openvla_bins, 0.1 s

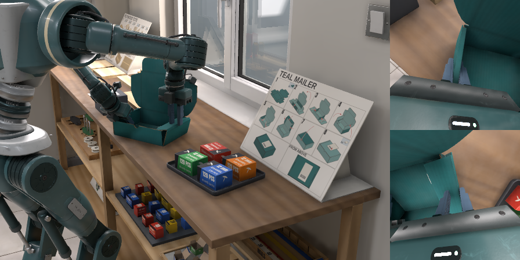R -68 -31 1745, 1 94 35, 85 17 -49, 23. L -252 -28 1882, 36 48 80, 85 17 -49, 10. Base. Camera 669, -1 -93 -36

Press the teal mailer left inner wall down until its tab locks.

128 128 128 128 128 128 52 128 128 128 128 128 128 19 128 128 128
